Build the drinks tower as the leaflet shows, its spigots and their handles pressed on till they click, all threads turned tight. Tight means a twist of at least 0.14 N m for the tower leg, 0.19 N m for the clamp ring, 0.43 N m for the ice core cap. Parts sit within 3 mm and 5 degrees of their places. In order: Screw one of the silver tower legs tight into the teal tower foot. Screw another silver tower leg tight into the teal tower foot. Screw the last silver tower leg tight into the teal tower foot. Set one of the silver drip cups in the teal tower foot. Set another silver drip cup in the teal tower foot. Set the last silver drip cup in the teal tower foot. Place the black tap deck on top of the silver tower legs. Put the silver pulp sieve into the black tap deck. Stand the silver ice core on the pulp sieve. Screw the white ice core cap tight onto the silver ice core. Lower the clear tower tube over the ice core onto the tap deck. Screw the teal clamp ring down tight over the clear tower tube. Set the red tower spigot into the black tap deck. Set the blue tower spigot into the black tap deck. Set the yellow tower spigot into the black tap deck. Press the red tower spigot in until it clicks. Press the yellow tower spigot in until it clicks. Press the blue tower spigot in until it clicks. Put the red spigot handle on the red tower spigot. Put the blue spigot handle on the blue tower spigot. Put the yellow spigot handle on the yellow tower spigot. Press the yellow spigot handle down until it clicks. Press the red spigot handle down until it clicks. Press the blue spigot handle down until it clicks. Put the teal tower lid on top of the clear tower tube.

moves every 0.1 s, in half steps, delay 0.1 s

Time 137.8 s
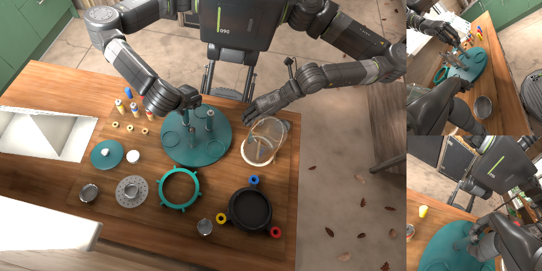C563 R489655352500600500558500582018t514530625i524563626m507564625r490540566l478539560e431606390 L557672358500600500598500519096t515512623i521394624m504394625r487393622l472396602e656627380

R498498502500618500500t504524491i498488495m499490495r500500497e430486582
R498498502500620500500t504526490i497487495m500489495r500500497l501500497
R498498502498618500500i497486495r500500497l501500498
R500498502498616500500m500489496r500500497l500500498e456468580
R500498502498606500500r500500497l500500498e475450567
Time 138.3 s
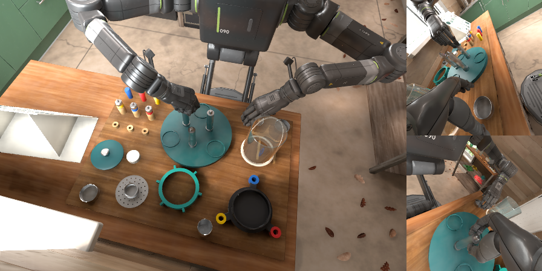C563 R489655353499600501599501511016t514532624i524562625m506563624r490540563l479540557e416603408 L557672358500600500598500519096t515512623i521394624m504394625r487393622l472396602e656627380

R500498502498594500500r500500497l500500498
R500498502498586500500e502440535
R500498502500582500500m499488495r500501497l500501498
R500498502500578500500e511460508
R500498502500578500500e506498491
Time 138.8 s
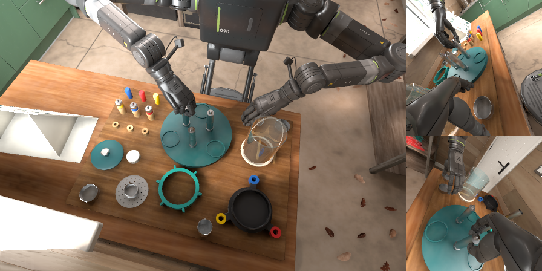C563 R489655353500600500571500430016t514532624i524562625m506563625r490540559l479540554e413590419 L557672358500600500598500519096t515512623i521394624m504394625r487393622l472396602e656627380

R498498502500586500500t505524491r499501499l500501498e502526474
R498498502500594500500e514526454
R498498502500604500500
R500498502500612502500t503524491i497485495r500501499
R500498502500618502500e584458410
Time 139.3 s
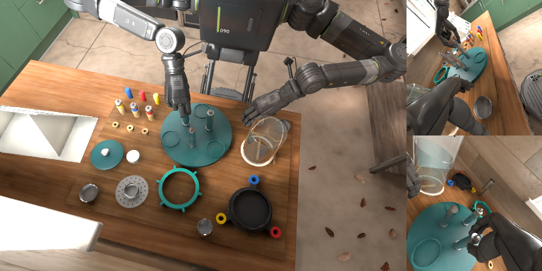C563 R489655353500600500507500400015t516532624i524562625m506562625r490542557l478541551e416592412 L557672358500600500598500519096t515512623i521394624m504394625r487393622l472396602e656627380

R500498502500620502500e595456412
R500498502500620500500e600460423
R498498502500620500500
R498498502500620502500e596466447
R498498502500616502500e595454465
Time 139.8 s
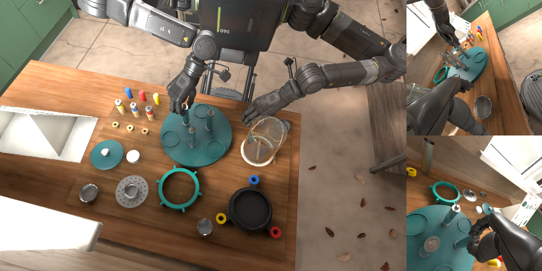C563 R489655353501600500420501440015t515531624i523562626m506562625r490542556l478541551e438584393 L557672358500600500598500519096t515512623i521394624m504394625r487393622l472396602e656627380

R500496502500586502500
R499496504500544500500e534484491
R497498504
hold
R497498504500500500500
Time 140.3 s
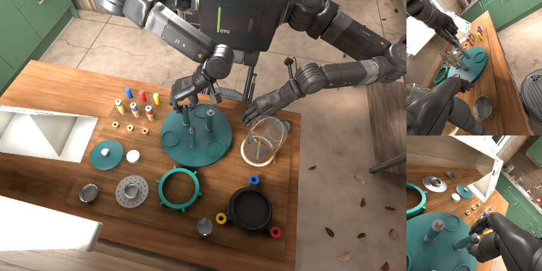C563 R489655353500600500400500494015t515531624i523562626m506562625r490542556l478541551e452577388 L557672358500600500598500519096t515512623i521394624m504394625r487393622l472396602e656627380

R497498504500498500500t501517495i499490497m500493497
R497498504500490500500t500504499i500498499m500498499
R497498504500474500500t500499500i500501500m500501500
R498498502500446498500t500499500i499502500m500502500
R498498502500420498500t499499500i499502500m500502500
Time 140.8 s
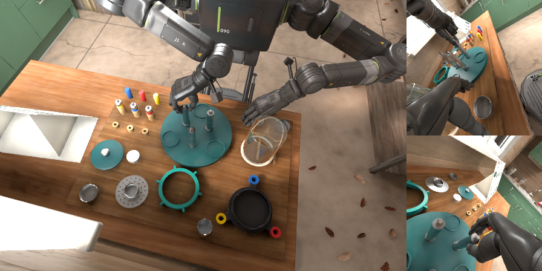C563 R489655353499600500401500487018t515530624i524563626m506562625r490542556l478541551e451577389 L557672358500600500598500519096t515512623i521394624m504394625r487393622l472396602e656627380

R498498502500400498500t500498500i500502500m500503500e438494545
R497498504498388500500t500496500i500504500m500504500r500499502l500499501
R497498504498382500500r500497503l501497503
R497498504500384500500t500498500r500499506l501498505e405528574
R498498502500382500500r500499504
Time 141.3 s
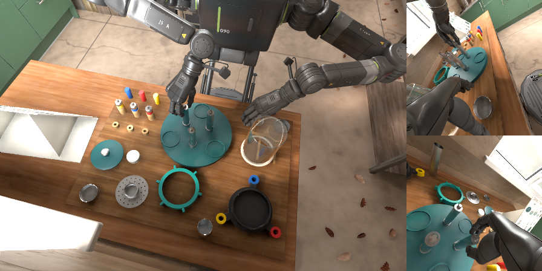C563 R489655353500600500441500419027t515525624i523568626m506567625r490541558l478540552e435578399 L557672358500600500598500519096t515512623i521394624m504394625r487393622l472396602e656627380

R498498502500386498500r500500503l500500502e415540583
R498500502500392498500r500500502l500501503e433530576
R498498502500402498500r500500502
R500496500498410498500r500500502l500500502
R500498500498418498500r500500502l500500501
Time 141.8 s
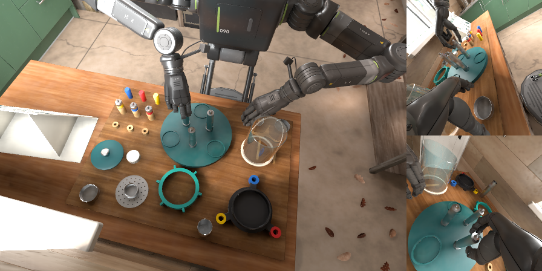C563 R489655353499600501529501404028t515525624i523568626m506568625r490540563l478540558e417585416 L557672358500600500598500519096t515512623i521394624m504394625r487393622l472396602e656627380

R500498500498420498500r500500502e476548510
R498498500500420500500l501500501
R498498500500418500500
R500498500500414500500
R502500502500404500500
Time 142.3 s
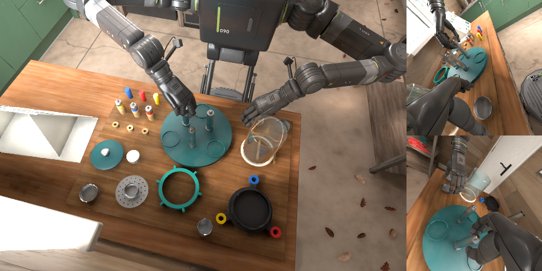C563 R488655353500600500582500443028t515525624i523568626m506568625r490540566l479539559e412596418 L557672358500600500598500519096t515512623i521394624m504394625r487393622l472396602e656627380

R502498502500392500500e527540435
R502498500500382498500
R502496500500380498500e554522416
R502498500500380500500
R502498502498382500500e572502419
